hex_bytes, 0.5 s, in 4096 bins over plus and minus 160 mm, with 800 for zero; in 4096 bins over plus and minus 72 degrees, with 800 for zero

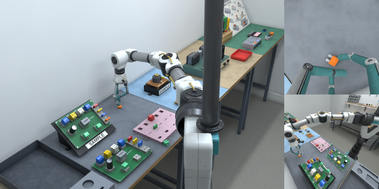R -145 1074 1695, -1 100 0, -100 -1 6, 42, tips 0 34 175, 21 12 200, -21 12 200. Base. Camera 1118, -1 52 86, 100 2 0

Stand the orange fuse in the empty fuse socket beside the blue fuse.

7C27FD93E8048067C6C1F800800800800800800800800800800800800
